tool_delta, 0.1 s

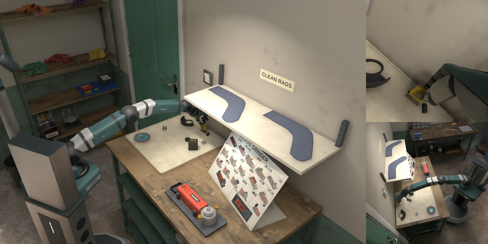R 101 1072 1661, 13 99 8, 81 -15 57, 0, tips 15 37 124, 16 56 126, 6 44 67. Base. Camera 1139, -1 54 84, 100 2 0

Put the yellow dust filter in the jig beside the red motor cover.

R499465476500500500500t501507498i501493498m500500498 B500500500
